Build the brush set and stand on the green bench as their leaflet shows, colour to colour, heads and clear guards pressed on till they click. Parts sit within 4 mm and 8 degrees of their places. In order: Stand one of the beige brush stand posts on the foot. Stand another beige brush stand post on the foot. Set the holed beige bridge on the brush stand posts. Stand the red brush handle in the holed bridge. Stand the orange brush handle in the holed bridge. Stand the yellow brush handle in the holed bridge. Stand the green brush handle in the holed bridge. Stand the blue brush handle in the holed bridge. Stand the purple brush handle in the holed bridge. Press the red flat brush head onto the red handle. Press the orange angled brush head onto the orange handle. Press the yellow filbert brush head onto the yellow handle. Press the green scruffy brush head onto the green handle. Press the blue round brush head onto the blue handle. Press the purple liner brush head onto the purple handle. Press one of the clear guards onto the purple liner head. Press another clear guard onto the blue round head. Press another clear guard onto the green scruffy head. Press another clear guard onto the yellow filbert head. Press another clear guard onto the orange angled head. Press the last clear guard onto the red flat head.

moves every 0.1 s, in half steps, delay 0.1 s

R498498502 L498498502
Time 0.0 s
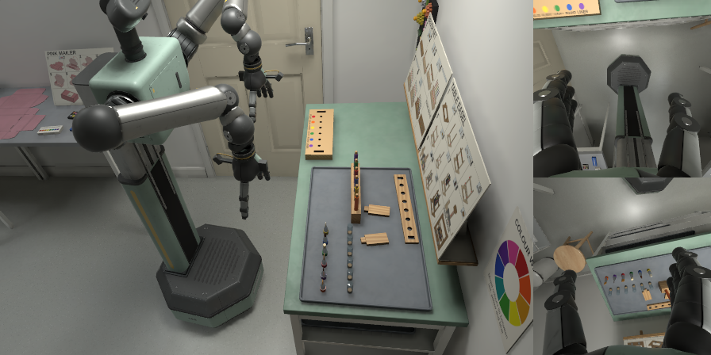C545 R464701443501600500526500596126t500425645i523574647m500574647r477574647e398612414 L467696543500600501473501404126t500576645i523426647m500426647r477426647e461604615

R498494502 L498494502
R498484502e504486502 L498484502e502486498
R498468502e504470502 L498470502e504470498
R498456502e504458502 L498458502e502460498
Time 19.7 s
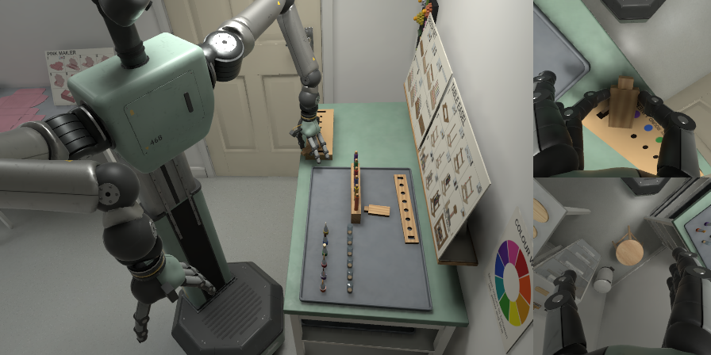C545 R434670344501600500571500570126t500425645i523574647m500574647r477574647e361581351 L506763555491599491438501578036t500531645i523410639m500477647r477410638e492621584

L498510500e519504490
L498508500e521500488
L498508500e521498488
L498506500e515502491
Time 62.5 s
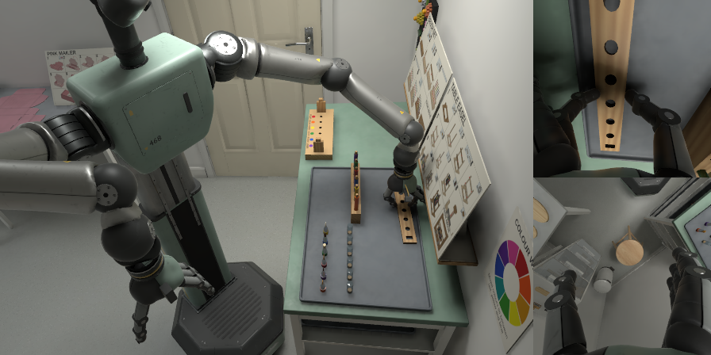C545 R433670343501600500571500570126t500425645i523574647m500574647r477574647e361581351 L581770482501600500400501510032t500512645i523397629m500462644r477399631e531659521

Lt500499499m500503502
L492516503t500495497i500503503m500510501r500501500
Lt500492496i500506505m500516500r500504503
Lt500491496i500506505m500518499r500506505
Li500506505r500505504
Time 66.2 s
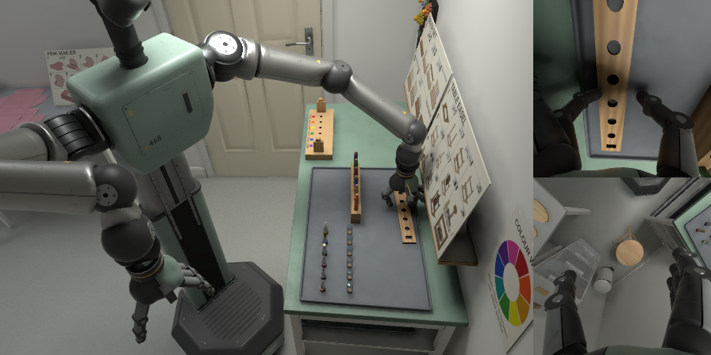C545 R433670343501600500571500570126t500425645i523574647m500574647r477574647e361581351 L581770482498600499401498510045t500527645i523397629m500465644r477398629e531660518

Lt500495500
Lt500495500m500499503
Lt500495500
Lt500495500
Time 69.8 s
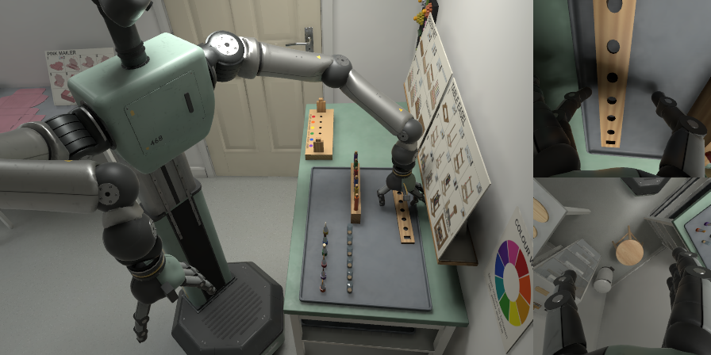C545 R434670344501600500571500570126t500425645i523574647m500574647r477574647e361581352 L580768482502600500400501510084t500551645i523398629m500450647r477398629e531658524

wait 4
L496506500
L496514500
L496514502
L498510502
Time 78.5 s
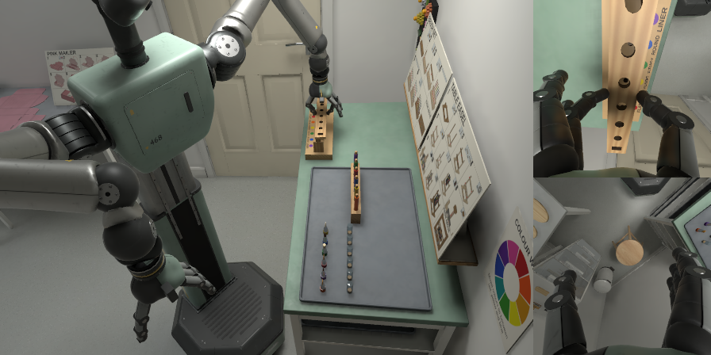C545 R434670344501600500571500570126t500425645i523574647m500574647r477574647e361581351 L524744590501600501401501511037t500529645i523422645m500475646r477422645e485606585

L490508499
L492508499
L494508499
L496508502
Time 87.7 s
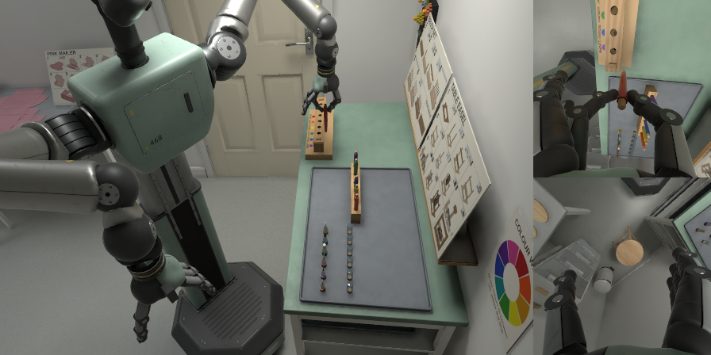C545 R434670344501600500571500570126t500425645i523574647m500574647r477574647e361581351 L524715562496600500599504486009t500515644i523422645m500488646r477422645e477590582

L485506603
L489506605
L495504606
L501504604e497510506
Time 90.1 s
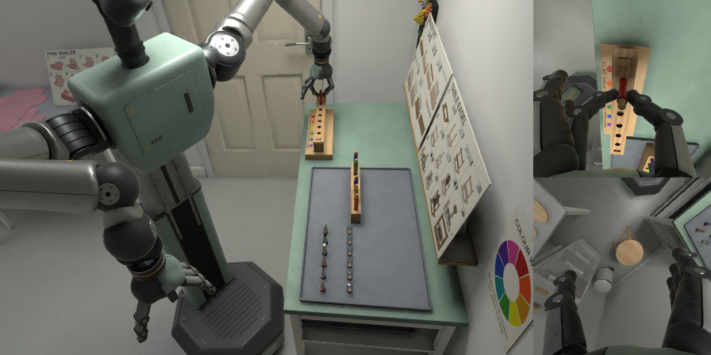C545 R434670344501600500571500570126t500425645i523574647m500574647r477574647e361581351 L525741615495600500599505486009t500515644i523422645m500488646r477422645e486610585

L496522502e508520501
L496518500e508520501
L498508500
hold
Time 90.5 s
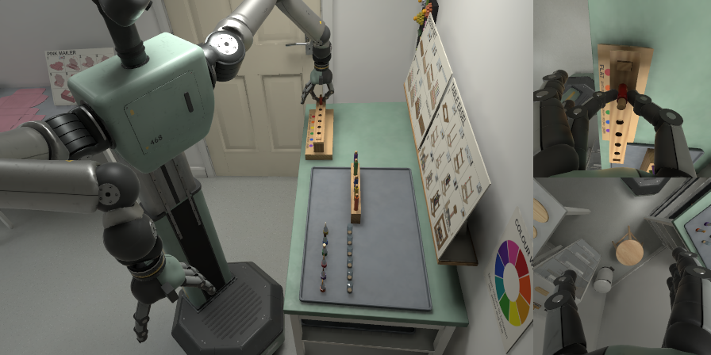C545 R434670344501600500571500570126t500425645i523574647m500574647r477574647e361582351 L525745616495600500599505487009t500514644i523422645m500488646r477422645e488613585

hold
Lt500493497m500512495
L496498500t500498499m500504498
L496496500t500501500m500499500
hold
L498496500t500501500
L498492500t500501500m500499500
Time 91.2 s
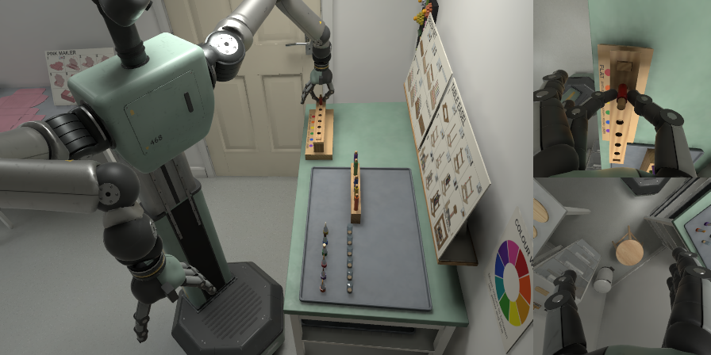C545 R434670344500600500571500570126t500425645i523574647m500574647r477574647e361581351 L525744616495600500599505487012t500516644i523422645m500486646r477422645e487613585

L496478500t500503500m500497500
L496462498t500507500i500492496m500492500r500492496
L497448490t500510500i500484491m500490500r500486492
L500442476t500512500i500484490m500488500r500483489
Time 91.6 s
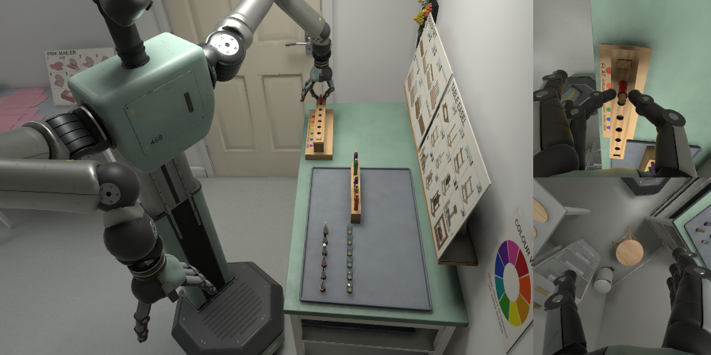C545 R434670344500600499571500570126t500425645i523574647m500574647r477574647e361582351 L526739615495600500599505487021t500520645i523418643m500481646r477418644e485607585

L505466446t500512500i500485490m500489500r500487491
L507498418m500492500r500489492
L511516403i500493495r500492494e504506500
L513522395i500497497
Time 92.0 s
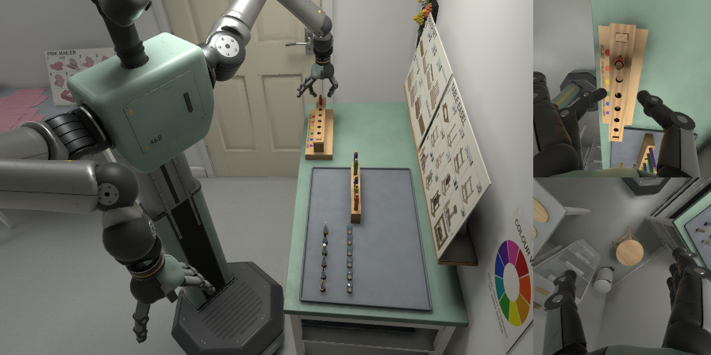C545 R434670344501600500571500570126t500425645i523574647m500574647r477574647e362581351 L527734602495600501599505487045t500532645i523400632m500469647r477402632e483603585

L511522393r500497498
L509520396i500498498
L509518392
L510516390e529530494
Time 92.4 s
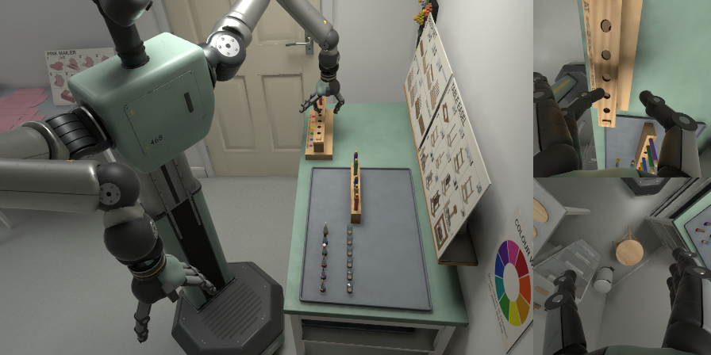C545 R434670344500600500571500570126t500425645i523574647m500574647r477574647e361581351 L530739578495600501599505486048t500534645i523401632m500468647r477397629e488607583

L511512393i500496496
L511510393
L511508393
L512502391498500498500
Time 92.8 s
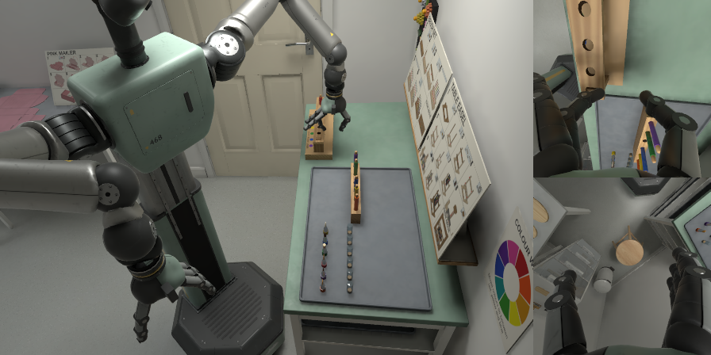C545 R434670344500600500571500570126t500425645i523574647m500574647r477574647e361581351 L532742554495600501599505486048t500534645i523400631m500468647r477398629e496614581

L511488395
L509476398
L509466398
L509464400
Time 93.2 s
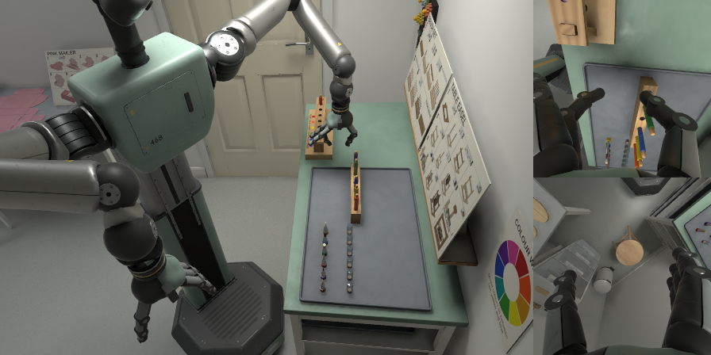C545 R434670344500600500571500570126t500425645i523574647m500574647r477574647e361581351 L535739531496600500599504486048t500534645i523400631m500468647r477398629e505620576

L509482398
L511504399
L511506403
L508500408
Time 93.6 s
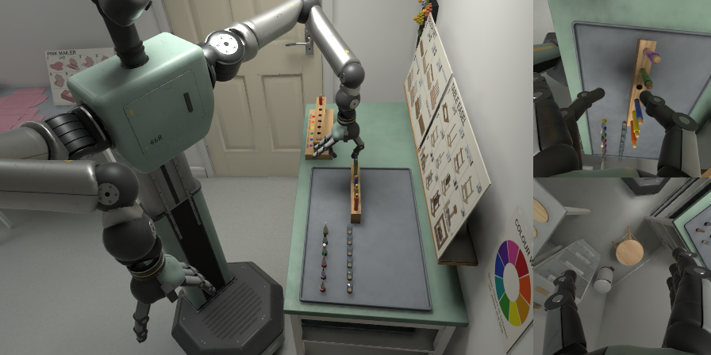C545 R434670344501600500571500570126t500425645i523574647m500574647r477574647e361581351 L538737509496600500599504486048t500534645i523400631m500468647r477398629e516630566

L508494406
L509490400500500498500
L509494394e550538416
L509500400
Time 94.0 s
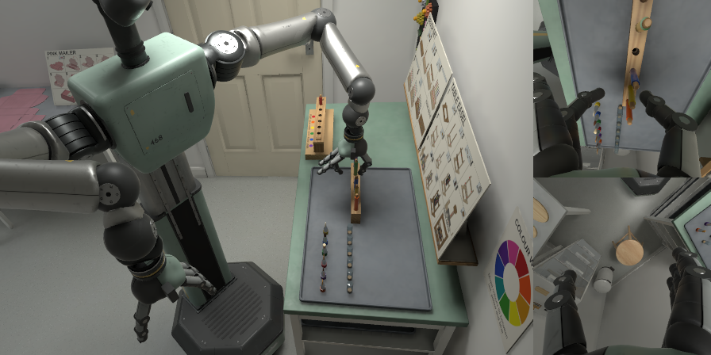C545 R434670344501600499571500570126t500425645i523574647m500574647r477574647e361581351 L540735487497600500599503486048t500534645i523400631m500468647r477398629e526639550

L509504424
L502510456
L500506480
hold
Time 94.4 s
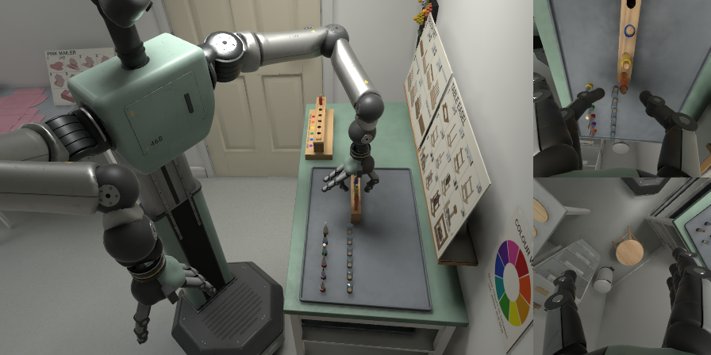C545 R434671343500600500571500570126t500425645i523574647m500574647r477574647e361581352 L542737472497600501599503486048t500534645i523400631m500468647r477398629e530643540

hold
hold
L500508500t500499500i500497498m500502500
L500518500t500495500m500505500
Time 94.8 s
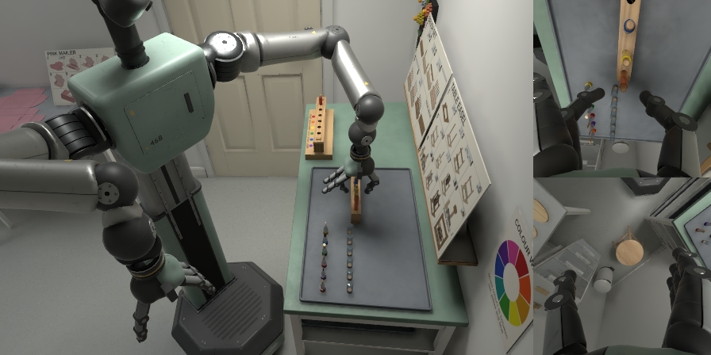C545 R434670344501600499571500570126t500425645i523574647m500574647r477574647e361581352 L542737473497600500599503486048t500534645i523400631m500468647r477398629e530643540

L500530500502502500500
L500538502t500495500m500505500
L500532502t500495500m500505500
L498522502t500495500m500505500
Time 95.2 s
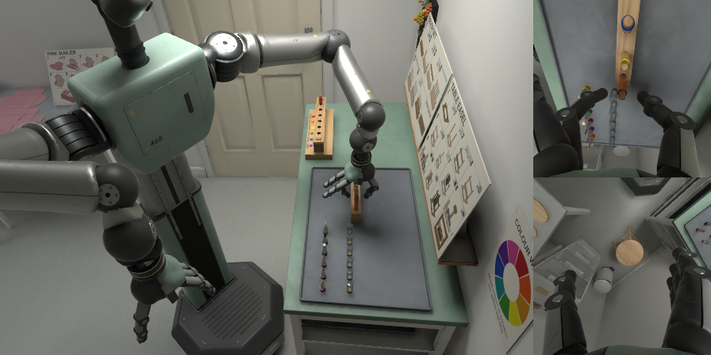C545 R434670343500600500571500570126t500425645i523574647m500574647r477574647e361581351 L543745473497600501599504486038t500529645i523398629m500474647r477398629e530646538

L496512502t500495500m500505500
Lt500495500m500505500
Lt500495500m500505500
Lt500496500m500505500
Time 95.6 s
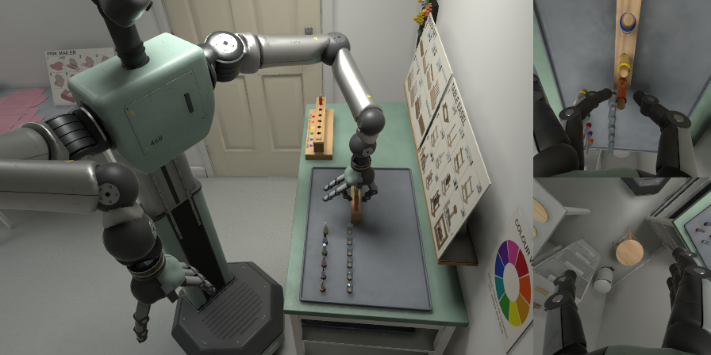C545 R434670344501600500571500570126t500425645i523574647m500574647r477574647e361581352 L542747473497600501599503485026t500523645i523397629m500480647r477398629e530647538

Lt500496500m500505500
Lt500496500m500505500
Lt500496500m500505500
Lt500496500m500505500
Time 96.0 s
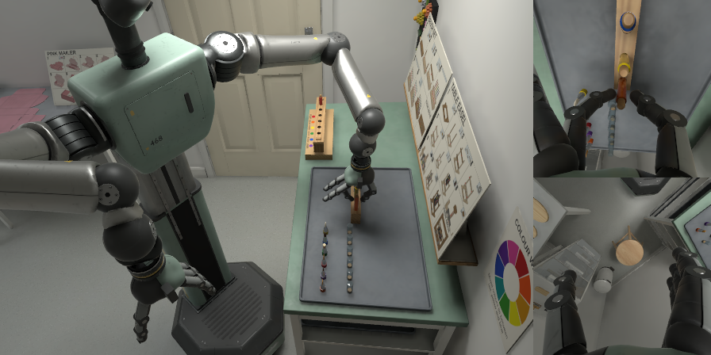C545 R434670344501600500571500570126t500425645i523574647m500574647r477574647e361581351 L542747473497600501599503485016t500519645i523397629m500485647r477398629e530647538

Lt500496500m500505500
Lt500501500m500501500
Lt500497499i500501501m500506497
Lt500493497i500506505m500512494r500504503
Lt500489496m500516493r500507506
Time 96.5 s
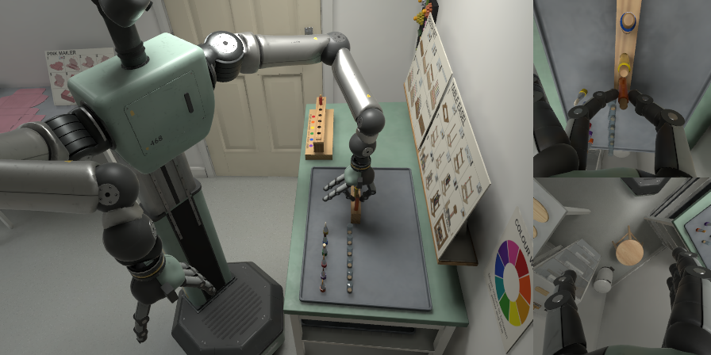C545 R434670344501600500571500570126t500425645i523574647m500574647r477574647e361581351 L542747473497600501599503485010t500517645i523399631m500489646r477399630e530647538

Li500506505
L498494500i500506505r500506505
L498482500i500507505r500506505
L498464502i500507505r500506505
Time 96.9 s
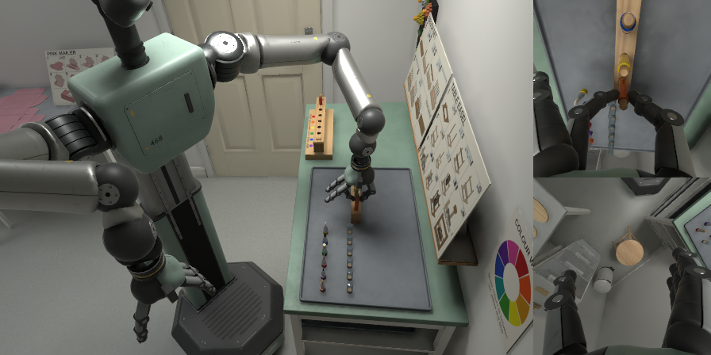C545 R434670344501600500571500570126t500425645i523574647m500574647r477574647e361581351 L542746473497600501599503485009t500516644i523407637m500489646r477406637e530646538

L498436502i500507504
L494416505i500506504r500503502
L482422521i500506503e496462526
L468440539
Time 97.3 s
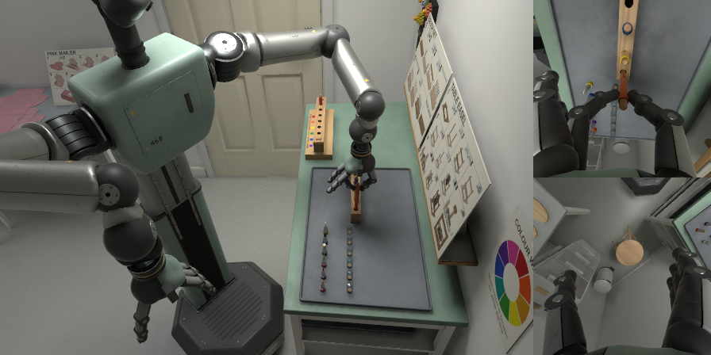C545 R434670343500600500571500570126t500425645i523574647m500574647r477574647e361581352 L541730475497600501599503485009t500516644i523415642m500489646r477412641e530639543

L462464565
L462482587i500504502
L469490600
L477492602i500504502
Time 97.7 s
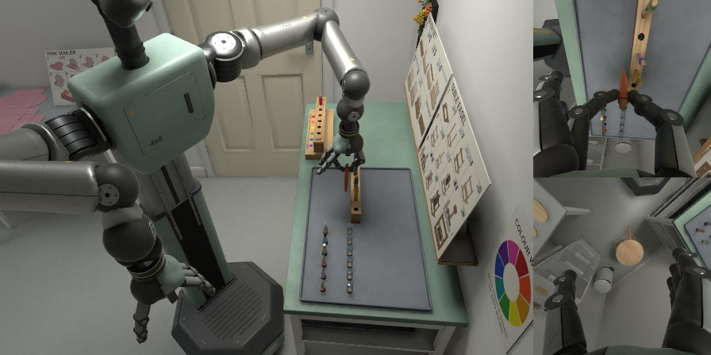C545 R434670344501600500571500570126t500425645i523574647m500574647r477574647e361581352 L534725492497600501599503486009t500516644i523419644m500489646r477413641e521632559

L483492605500498500500
L487490603
L487490603
L489490603
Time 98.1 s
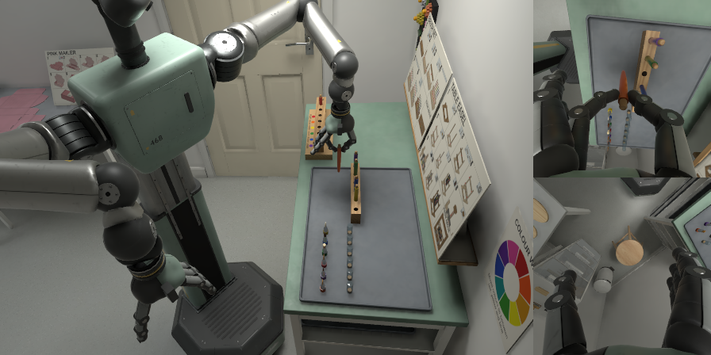C545 R434670344501600500571500570126t500425645i523574647m500574647r477574647e361581352 L531723515497600501599503486009t500516644i523421645m500489646r477413641e505622575

L487490605
L487490605e424466542
L489490605e427470536
L489490601e433470526
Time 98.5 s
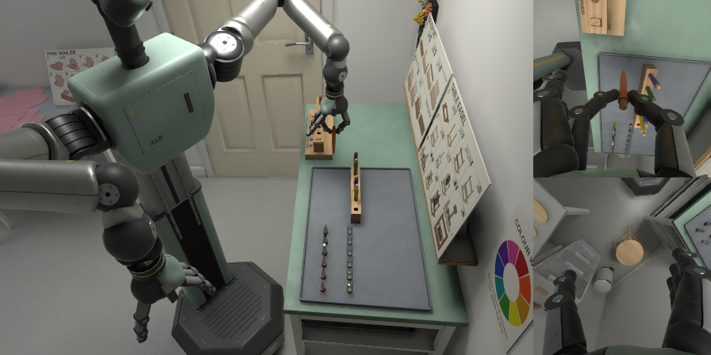C545 R434670344501600500571500570126t500425645i523574647m500574647r477574647e361581351 L530722538497600501599503486009t500516644i523421645m500489646r477413641e488614585

L487492603e436470521
L489492605e438472517
L489490605e447476511
L487490603e455480508
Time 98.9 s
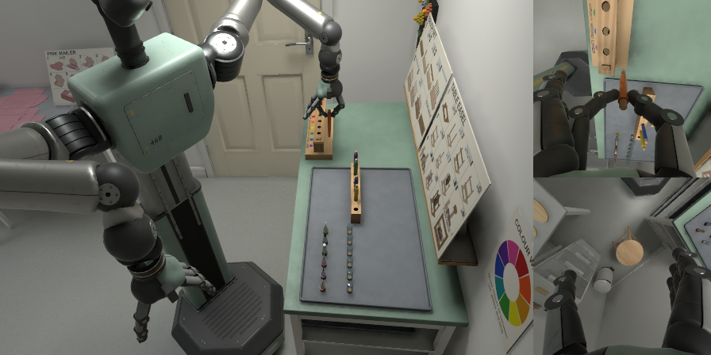C545 R434670344501600500571500570126t500425645i523574647m500574647r477574647e361581351 L528720561497600501599503486009t500516644i523421645m500489646r477413641e475607589

L487492603e461482505
L489494603e470486503
L487494601e478490502
L487496603e484492501
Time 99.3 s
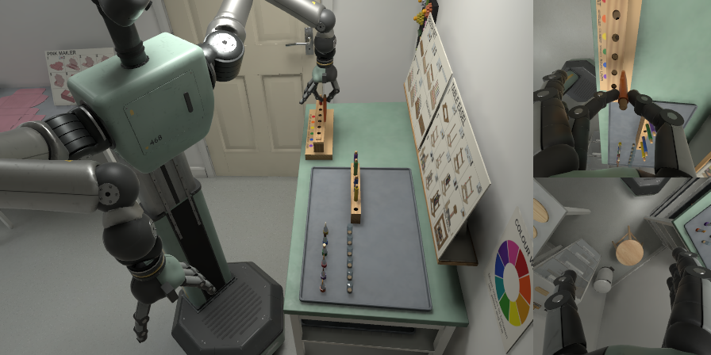C545 R434670344501600500571500570126t500425645i523574647m500574647r477574647e362581351 L526719584497600500599503487009t500516644i523421645m500489646r477413641e467604590

L487502599e494498499
L488504593e500502500
L490508569e506506501
L493512540e510508501
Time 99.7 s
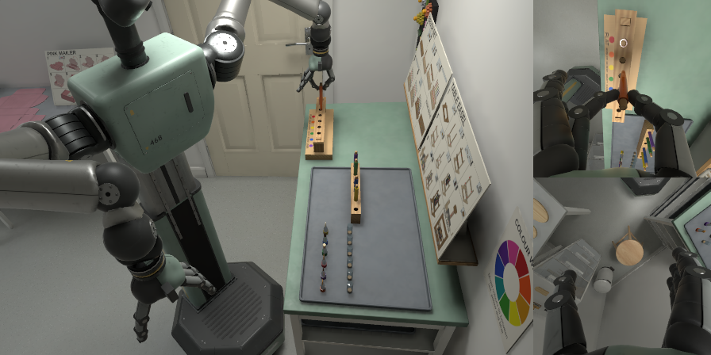C545 R434670344501600500571500570126t500425645i523574647m500574647r477574647e362582351 L524721603497600500599503487009t500516644i523421645m500489646r477413641e467604590

L494508518e508506501
L496502504e502502500
Le502504500
hold
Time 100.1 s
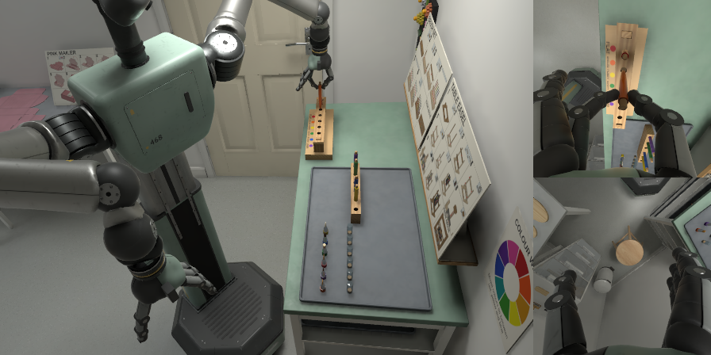C545 R434670344500600500571500570126t500425645i523574647m500574647r477574647e362582351 L524722606497600501599503487009t500516644i523421645m500489646r477413641e467605590

hold
L498508500
L500516500
L500522500
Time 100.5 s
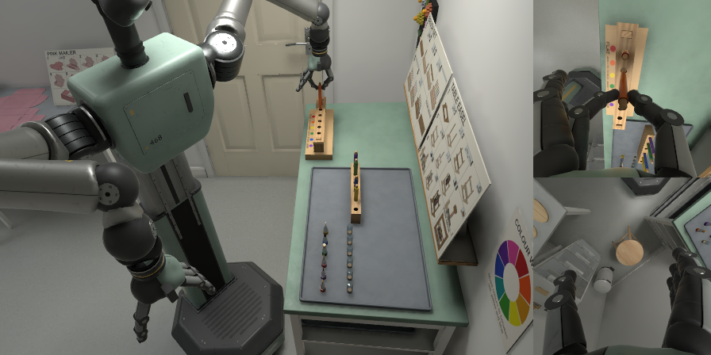C545 R434670344501600500571500570126t500425645i523574647m500574647r477574647e362581351 L524724606497600501599503487009t500516644i523421645m500489646r477413641e468606590

L498528500
L496540500
L496552500
L496552500e516536503
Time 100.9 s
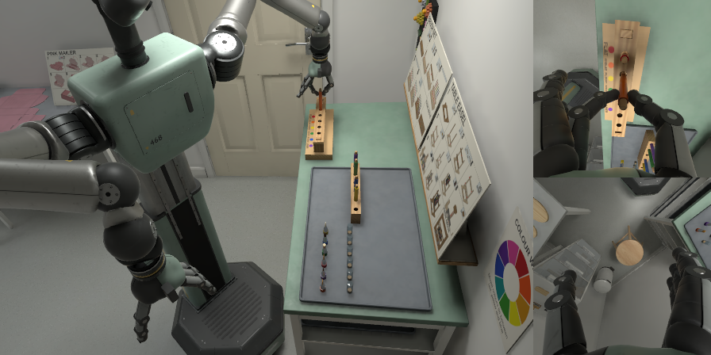C545 R434670344501600500571500570126t500425645i523574647m500574647r477574647e362581351 L524733606497600501599503487009t500516644i523421645m500489646r477413641e471611591

L496546500
L496538502
L498528500
L496522500
